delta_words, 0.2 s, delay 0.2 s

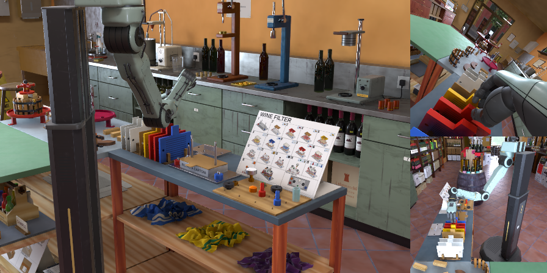R -200 578 2415, -8 99 9, -67 -12 73, 12, tips 19 41 148, 31 71 150, 8 72 150, -13 48 79. Base. Camera 763, 0 27 96, 100 1 0

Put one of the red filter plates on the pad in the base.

R down 10 away 1 open 5t501497501i500503500m500502500r500500500 B500500500
